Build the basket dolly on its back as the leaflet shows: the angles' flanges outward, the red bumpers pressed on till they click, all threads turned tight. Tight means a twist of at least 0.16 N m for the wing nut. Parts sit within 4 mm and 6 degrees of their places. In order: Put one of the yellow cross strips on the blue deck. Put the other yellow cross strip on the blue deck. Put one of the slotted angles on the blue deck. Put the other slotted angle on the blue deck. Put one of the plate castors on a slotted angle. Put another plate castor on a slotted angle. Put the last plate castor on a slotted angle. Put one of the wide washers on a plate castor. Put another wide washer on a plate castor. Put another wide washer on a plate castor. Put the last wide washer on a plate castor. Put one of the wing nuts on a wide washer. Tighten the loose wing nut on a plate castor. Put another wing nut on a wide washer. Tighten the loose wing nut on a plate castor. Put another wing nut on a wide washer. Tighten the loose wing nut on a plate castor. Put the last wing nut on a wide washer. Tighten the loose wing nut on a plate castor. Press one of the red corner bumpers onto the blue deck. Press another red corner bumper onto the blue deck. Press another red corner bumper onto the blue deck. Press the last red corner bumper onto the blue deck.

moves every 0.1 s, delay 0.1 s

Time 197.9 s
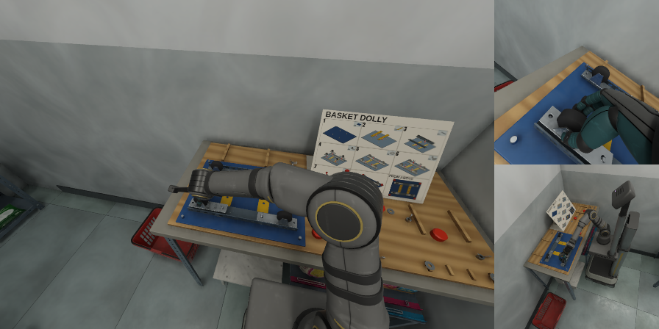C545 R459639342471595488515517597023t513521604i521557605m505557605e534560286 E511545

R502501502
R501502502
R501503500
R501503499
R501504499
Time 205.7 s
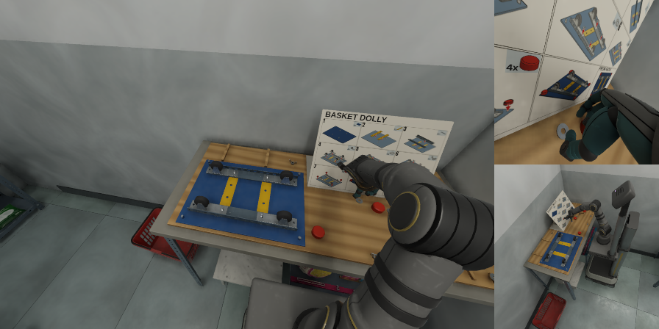C545 R605645351500600500597500524015t514520590i514559591m505537563e560558278 E511545

R500500500
hold
hold
R501506499
R502512498
R501517498
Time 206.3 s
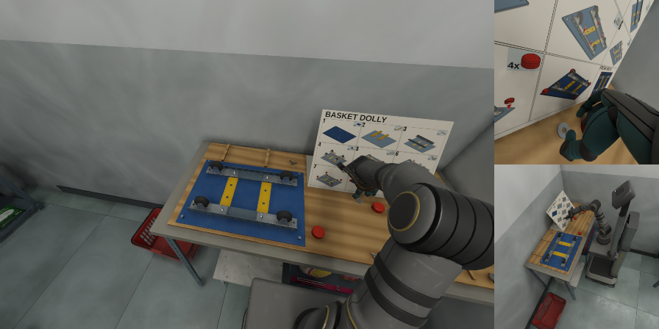C545 R605647351500600500597500524015t514520590i514559591m505537563e560558278 E511545

R501518499501500500500
R500515500
R500511500
R500506500
hold
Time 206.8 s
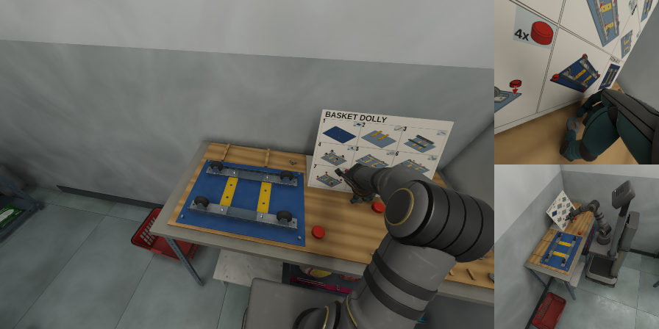C545 R606653350500600500597500524015t514520590i514558591m505537563e561559281 E511545

hold
Rt500502500i500498501
Rt500505500i500496501
hold
Rt501504500i501496500
R499503500i501495500
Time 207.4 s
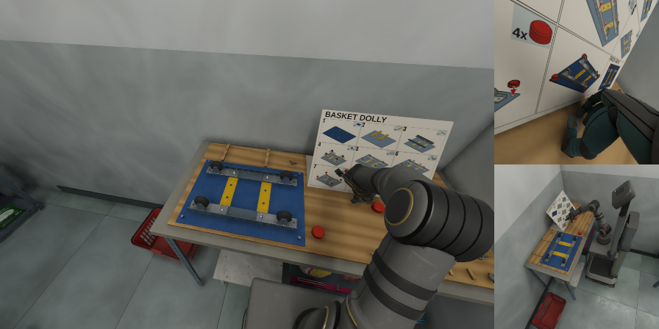C545 R606653350500600501597499524010t514524590i514557591m505537563e561560281 E511545

hold
Rt500498500i500499500
Rt500500499i500498499m500500498
Rt500501499i500497499m500500497
Rt500502499
Ri500496500m500500497
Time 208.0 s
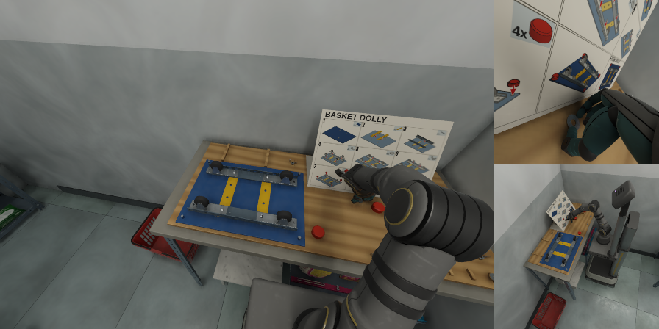C545 R606653350500600501597500524009t514525589i515556590m505537560e561560281 E511545

hold
Rm500500497
hold
R499501500
R499495500
R497488501
R489480504t501504499i501496499m500501499
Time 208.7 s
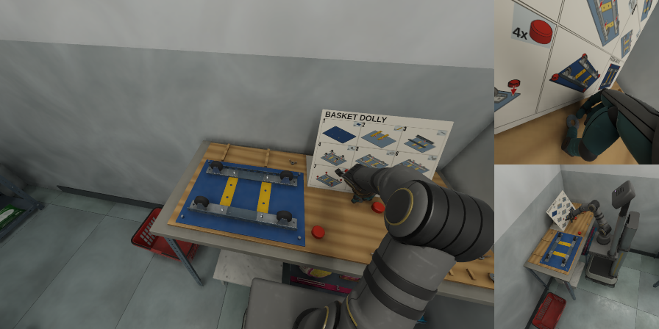C545 R606653350500600501597500524009t514524590i515555591m505537556e561559281 E511545

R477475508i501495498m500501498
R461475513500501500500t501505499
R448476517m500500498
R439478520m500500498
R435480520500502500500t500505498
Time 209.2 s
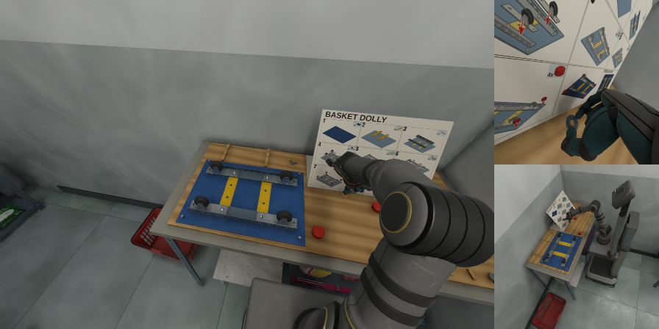C545 R594643354500600501597500523009t515524590i515554591m505538554e556557278 E511545

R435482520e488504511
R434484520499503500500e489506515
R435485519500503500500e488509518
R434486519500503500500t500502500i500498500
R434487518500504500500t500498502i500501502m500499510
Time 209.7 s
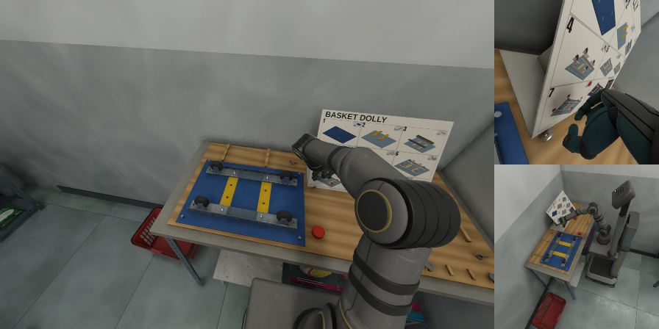C545 R564635363501600500598499520003t515529589i515550590m505538553e550558283 E511545

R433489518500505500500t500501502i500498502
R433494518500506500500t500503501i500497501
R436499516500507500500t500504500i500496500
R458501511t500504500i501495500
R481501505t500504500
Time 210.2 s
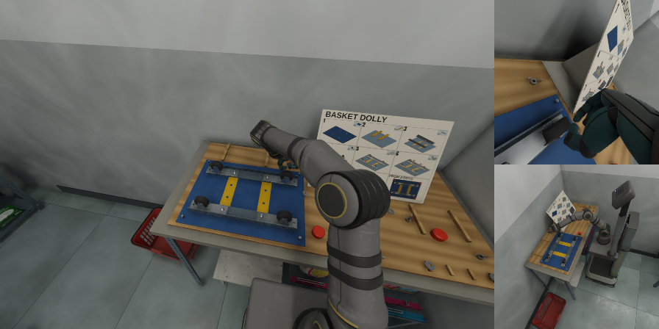C545 R534631372501600500599499512000t515531590i515547591m505536563e540567296 E511545

Ri501496500
Rt500504500
Rt500500499i500499499
R501497500t500497500i500502500
R501494500t500491500i499508500
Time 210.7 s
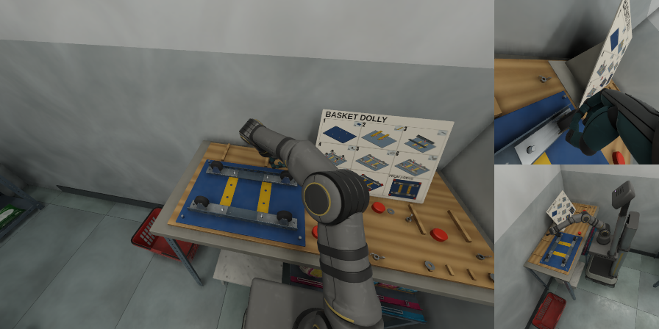C545 R529631373501600500599499510000t515534591i516544592m505537563e537570298 E511545

R501494500t499488501i498513500
R501496500t499489501i498512500
Rt500493500
Rt500497499
hold
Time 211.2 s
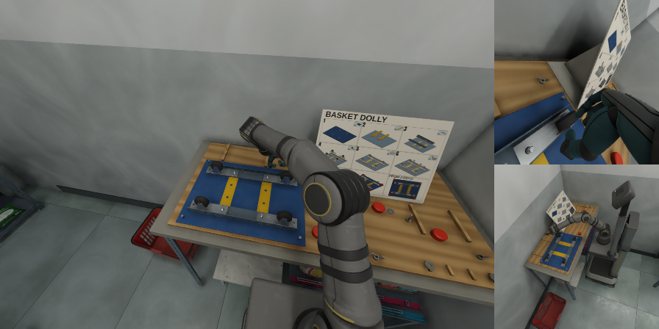C545 R529629373501600500599499510014t514521591i514558592m505537563e537570298 E511545

hold
R511500496
R523501491
R540501485
R552502481
R560497480
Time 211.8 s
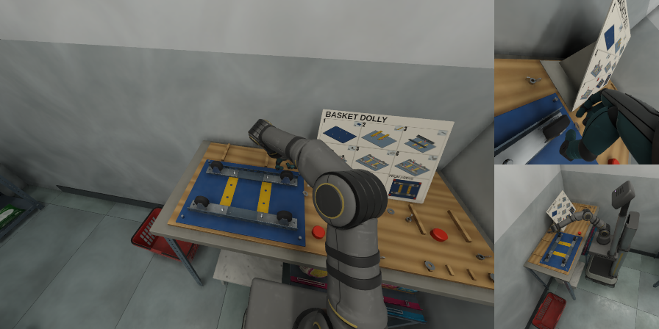C545 R538630369501600500599499510014t514520590i514558592m505537563e540566294 E511545

R563491480
R564485482
R563482484
R557485487
R548490490
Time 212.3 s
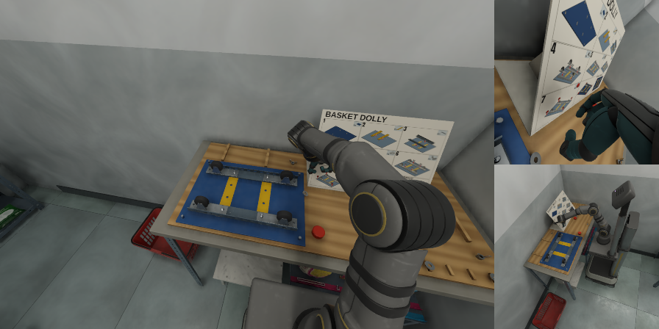C545 R566625361501600501599499510014t514520590i514558592m505537563e548557282 E511545

R533500493
R518509496
R507511499
R502507500
hold
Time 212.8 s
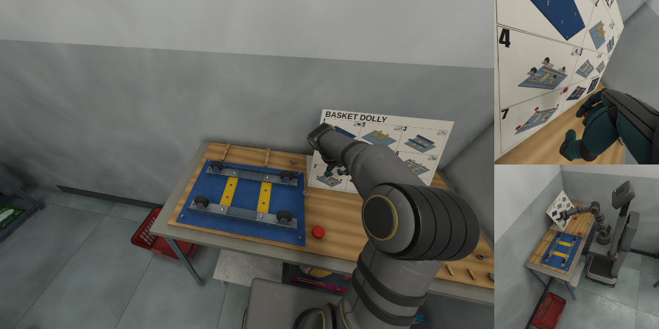C545 R577626359501600500599499510014t514520590i514558592m505537563e550556278 E511545

hold
hold
R500487500502492501500
R499472500505483502500
R497455499509472504500
R494448497510464507500
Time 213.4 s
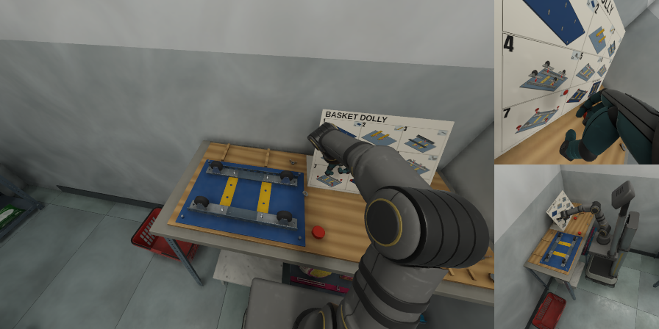C545 R576623359500600503598500519014t514520590i514558592m505537563e549554274 E511545

R490456497511458509500
R486473498510456511500
R482501500509458511500
R479526501508461511500
R478549500506467511500
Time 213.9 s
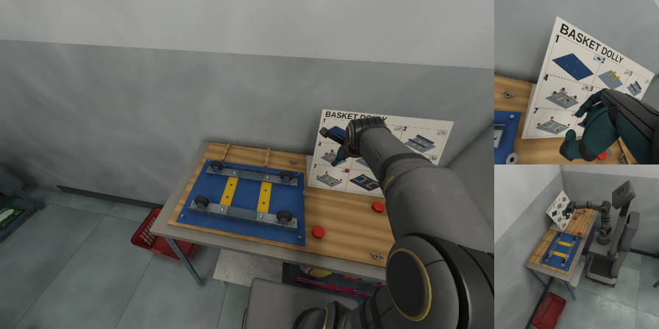C545 R570608358481597512569505572014t514520590i514558592m505537563e544549257 E511545

R478563500504472510500
R480569499502477508500
R483567500501482506500
R488556499501487504500
R493543500500492503500e523509521
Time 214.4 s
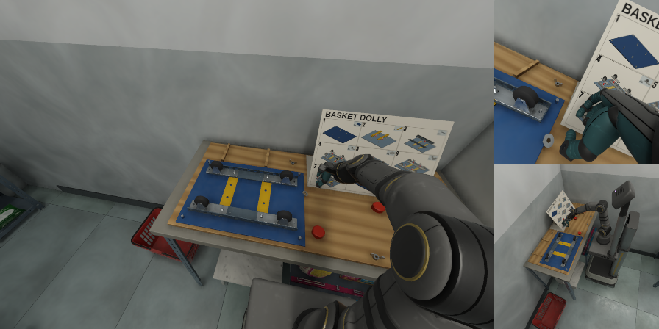C545 R560633358463593506532507594014t514520590i514558592m505537563e550551265 E511545

R497524500
R499510500500498501500
R500502500
hold
hold
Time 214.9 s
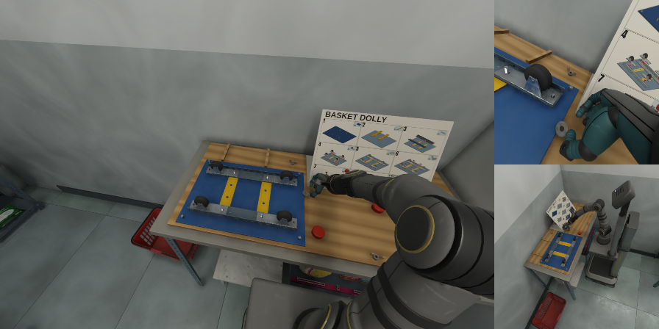C545 R558645358461592503525507597014t514520590i514558592m505537563e556553270 E511545

R494503501503501499500
R489507502505502499500
R489512502
R495515501
R499515500
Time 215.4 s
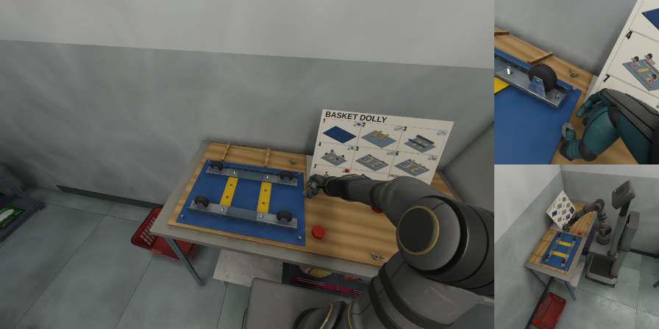C545 R555647358462592508526503596014t514520590i514558592m505537563e557554270 E511545

R501512500
R500507500
hold
hold
hold
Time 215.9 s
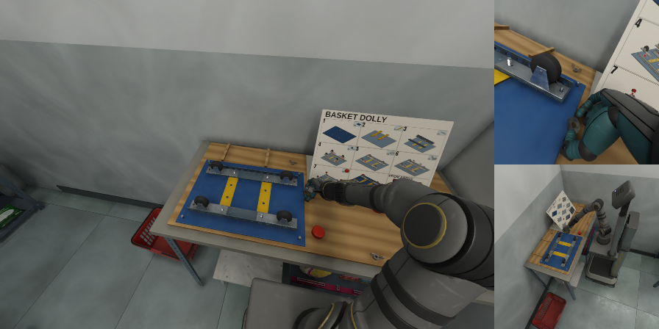C545 R555652358462592508526503596014t514520590i514558592m505537563e560555272 E511545

Rt500503500i500497499
Rt500505500i500495500
Ri501495500
Ri501495500
Rt500498500i500499500
Rt500501499i500497498m500500498
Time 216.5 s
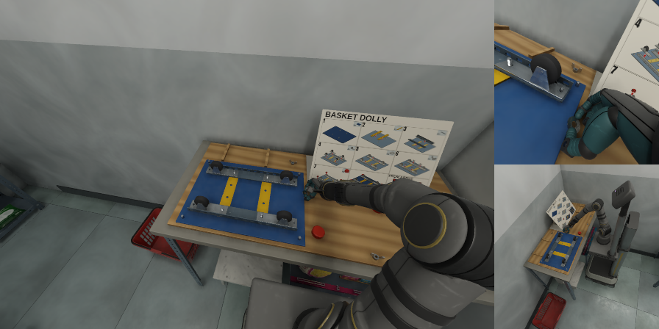C545 R555652358462592508527503596009t514524591i515554592m505537563e560555272 E511545

Ri500497498m500500497
hold
Rt501504498i501495498m500500497
Rt501505498i501494498m500500497
hold
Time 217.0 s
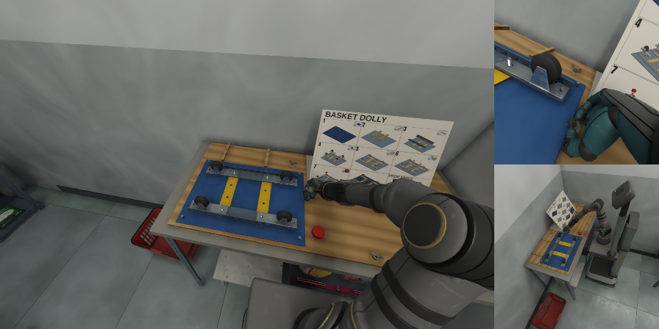C545 R555652358462592508526503596009t514523590i515554591m505537559e560555272 E511545

Rm500500497
hold
hold
R500494500t500505498m500500498
R501486501
R503471504500501499500
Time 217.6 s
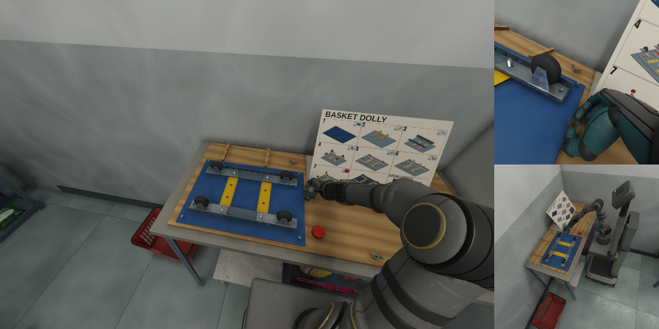C545 R555651358461592508526503596009t514523591i515553592m505537555e560555272 E511545

R505459509500503499500m500501498
R507449518500506498500
R506446525499510497500
R499450529497516495500
R490456530497521494500
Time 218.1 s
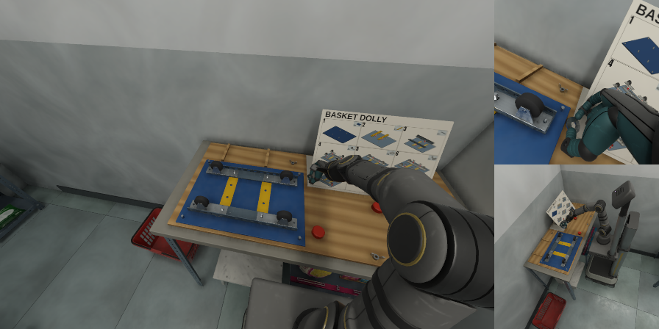C545 R557631365465593510534502594010t514523591i515553592m505538553e551552268 E511545

R480467527496526493500e475501508
R471479523496529492500e472504513
R463490518495532491500
R456499514494536490500
R451509509493538491500
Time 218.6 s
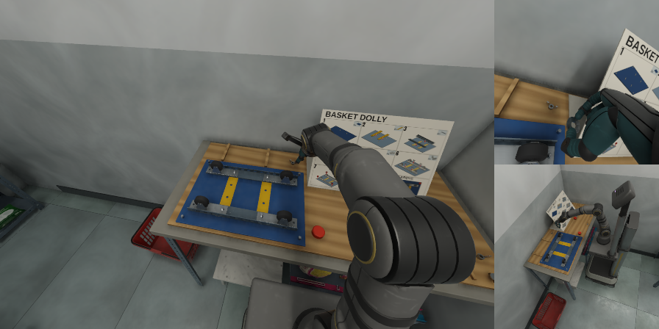C545 R546620376481597514570504572010t514523591i515553592m505538553e541552272 E511545

R448519504491539492500
R448528500490539493500
R453537497489537495500
R460543496490533496500
R475541497492524498500
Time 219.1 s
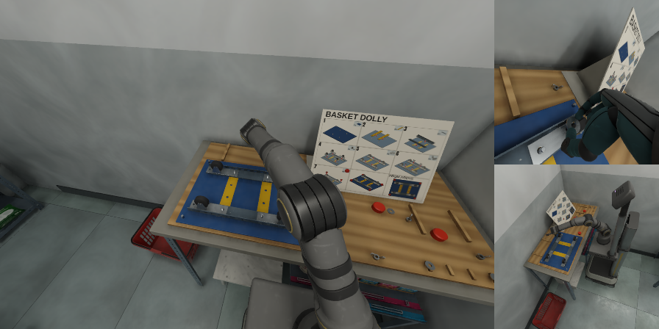C545 R525631376498600505598501521010t514523591i515553592m505538553e523566290 E511545

R488534498495514499500
R498520499498506500500
hold
hold
hold
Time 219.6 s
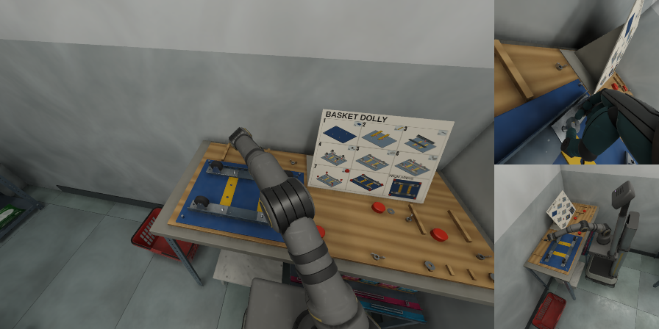C545 R520642376500600499600500503010t514523591i515553592m505538553e517579299 E511545

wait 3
R502499500
hold
hold
R501499499
hold
hold
R501500500
R501501500501501501500
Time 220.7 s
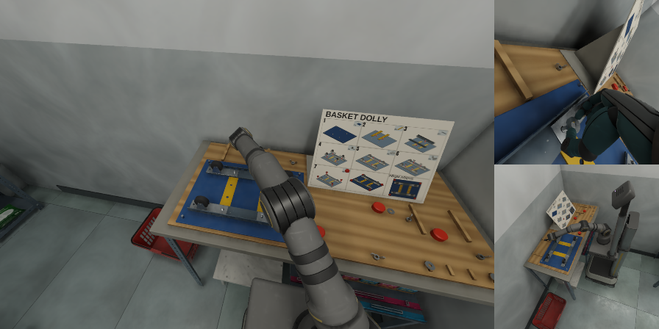C545 R520642376500600500600500503010t514523591i515553592m505538553e517579299 E511545

R501502499504501501500
R501503499506500501500
R501504498506500501500
R501505499505500501500
R501506499504500500500
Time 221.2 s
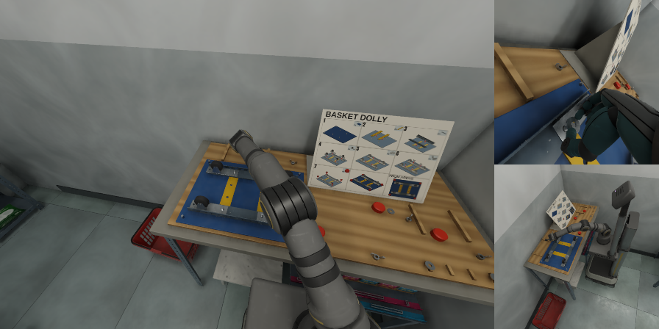C545 R520643375499600505600501503010t514523591i515553592m505538553e517576297 E511545

R501506500
R501507499
R501508500
R501507500
hold
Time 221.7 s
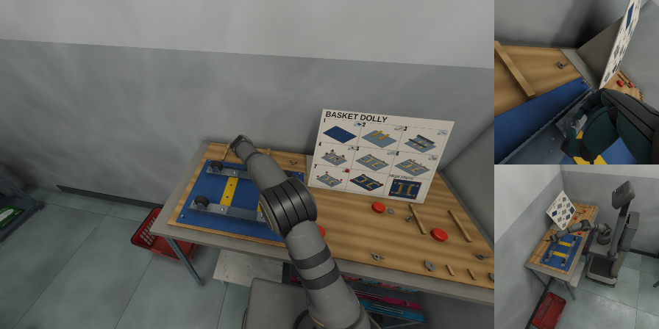C545 R520646375499600509600501503010t514523591i515553592m505538553e517576296 E511545

hold
hold
Rt500504498i501496498
Rt500501500i500499500
Rt500499500i500501500
Rt500498500i500502500
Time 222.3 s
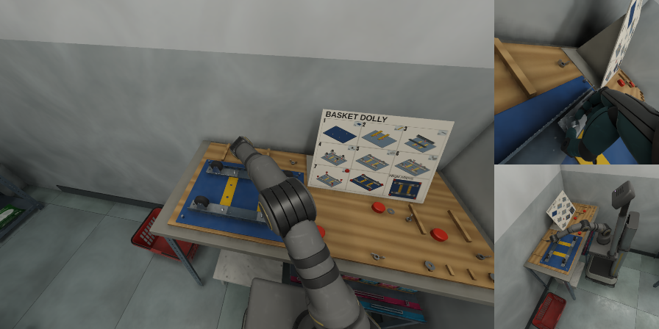C545 R520648375499600509600501503010t514523591i515554592m505538553e517576297 E511545

Rt500497500i500503500
Ri499504500m500499504
Rm500498506
Rm500499507
Rm500500505
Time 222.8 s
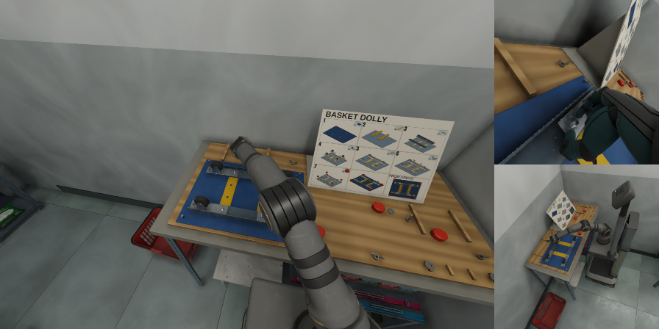C545 R520648375499600509600501503014t514520591i514558592m505536556e517576297 E511545

Rm500501503
R501497500500499500500
R501487500500496500500m500500501
R502475500499490500500
R505462500499481500500m500500501
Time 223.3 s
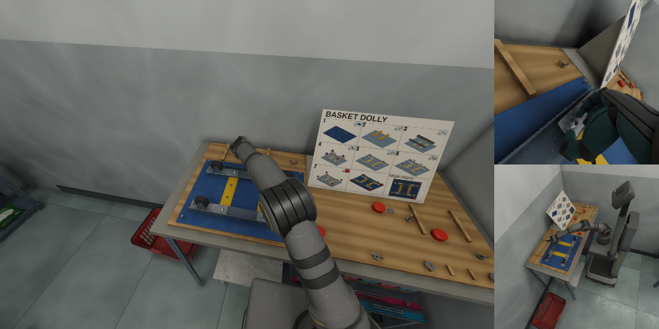C545 R520646375499600508600500504015t514520591i514558592m505537561e517575296 E511545

R510453501498473500500
R522447502498467500500
R535445503498465499500
R550451502499466499500
R559460501499469499500
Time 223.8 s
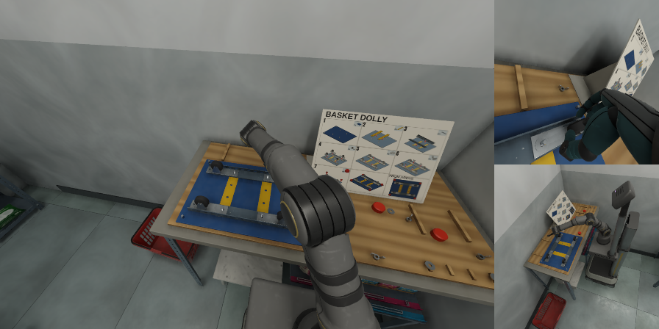C545 R526626376496600505590501544015t514520591i514558592m505537562e526562286 E511545

R566472498499473499500
R570482495499476499500
R572490492499479499500
R572497489499481498500
R572503486499483498500
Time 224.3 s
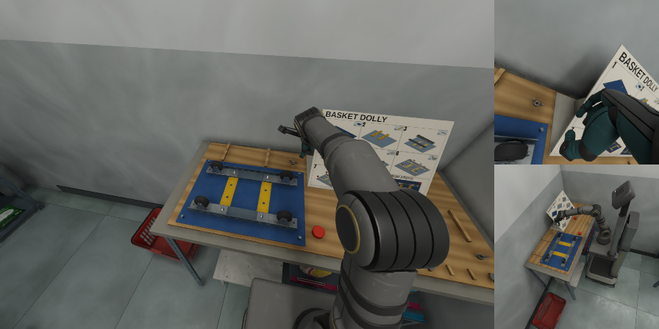C545 R555614375496600502564501577015t514520591i514558592m505537562e540554274 E511545

R571507483500484499500
R570511479500486499500
R567515476500487499500
R565518474499487499500
R564521472499488499500
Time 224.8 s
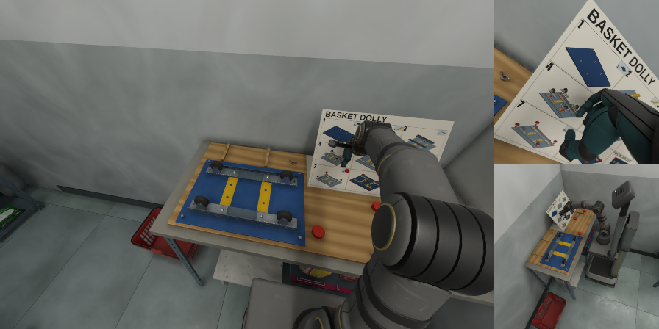C545 R586617366498600501544500590015t514520591i514558592m505537562e549552271 E511545

R561523469500489499500
R559526466500489499500
R556529463500489499500
R552532462500490499500
R545535462500490499500
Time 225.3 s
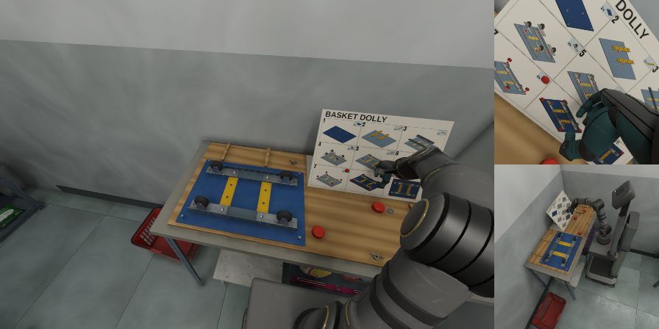C545 R613628352498600500528501596015t514520591i514558592m505537562e560555272 E511545

R537536466500491499500
R525534476500493499500
R513529487500495499500
R505518495
hold
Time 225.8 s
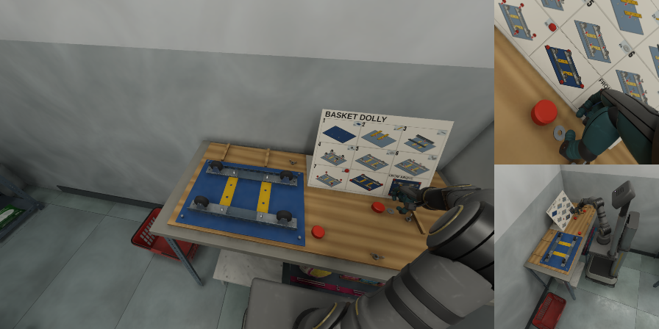C545 R628643339499600500516500599015t514520591i514558592m505537562e572560271 E511545

hold
R499500500
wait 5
R499500501
hold
hold
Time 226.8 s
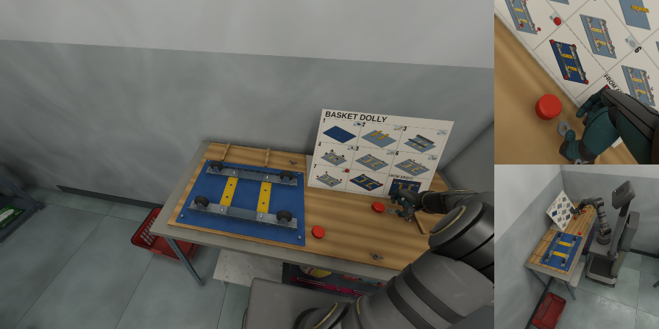C545 R628645338500600500515500599015t514520591i514558592m505537562e573560272 E511545

hold
R500501500
R501506501
R502512502
R502516503
R502517502
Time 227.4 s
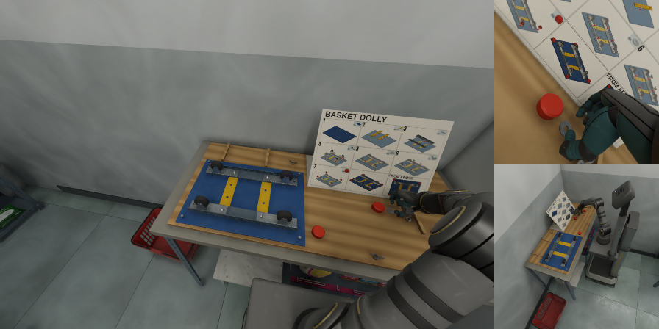C545 R628647339500600500515500599015t514520591i514558592m505537562e573561272 E511545

R501514501
R500511500
R500506500
hold
hold
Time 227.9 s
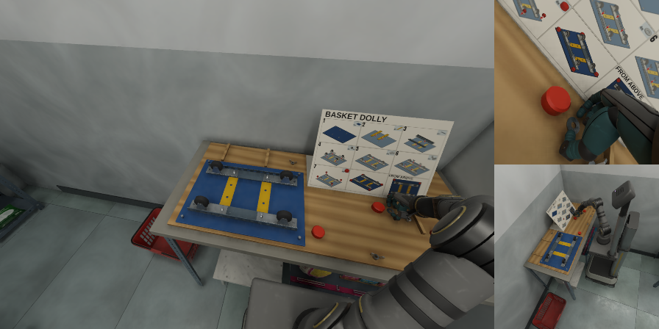C545 R629653339500600500515500599015t514520591i514558591m505537562e576563273 E511545

Rt500503500i500498501
Rt500505500i500495501
hold
hold
Ri501495500
Rt501502500i501495500
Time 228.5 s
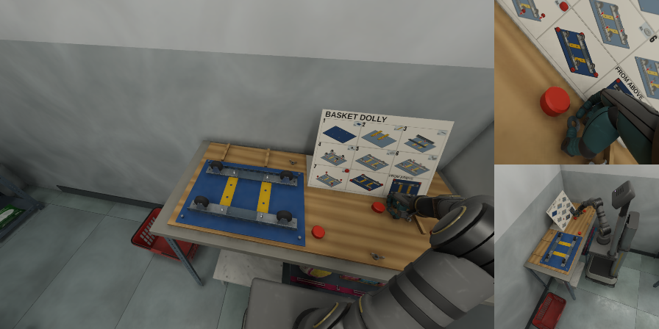C545 R629653340500600500515500599009t514525591i514556592m505537562e576563273 E511545

Rt500498500i500499500
Rt500500499i500497499
Rt500502498i501495498m500500497
hold
hold
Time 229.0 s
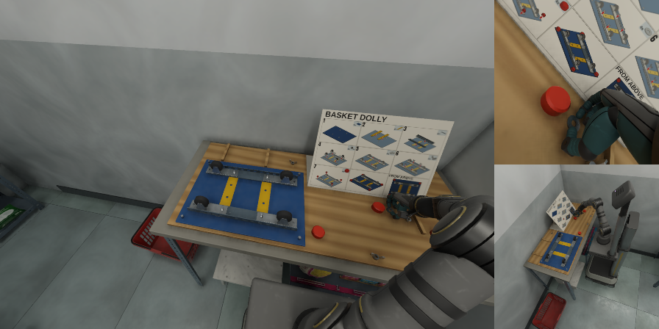C545 R629653339500600500515500599009t514524590i515555591m505537560e576563273 E511545

Rt500503499m500500497
Rt500504499i500495499
Rm500500497
hold
Rm500500498
R500501499
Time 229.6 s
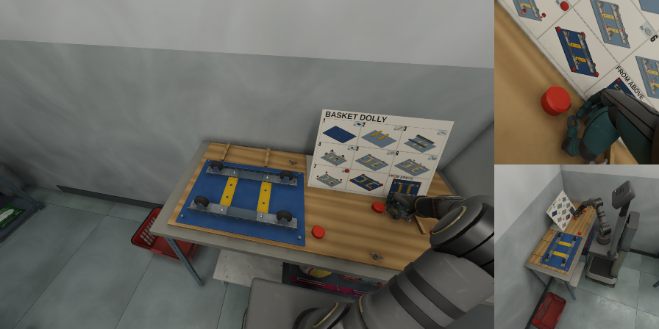C545 R629653339500600500515500599009t514524590i515555591m505537556e576563273 E511545

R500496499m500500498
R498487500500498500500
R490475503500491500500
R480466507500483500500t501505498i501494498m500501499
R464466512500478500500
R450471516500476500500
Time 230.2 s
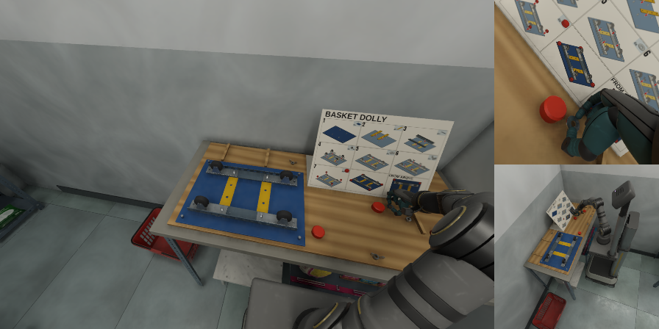C545 R626646340500600500506500600009t514524590i515555591m505537554e573561272 E511545

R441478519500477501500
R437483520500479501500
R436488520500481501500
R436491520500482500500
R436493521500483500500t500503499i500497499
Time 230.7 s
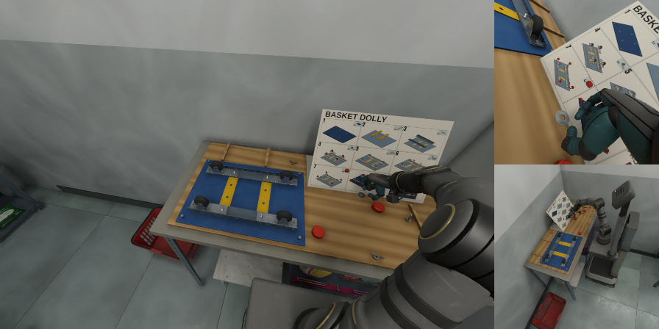C545 R601636348500600500472500596005t515527589i515551590m505538553e564556270 E511545

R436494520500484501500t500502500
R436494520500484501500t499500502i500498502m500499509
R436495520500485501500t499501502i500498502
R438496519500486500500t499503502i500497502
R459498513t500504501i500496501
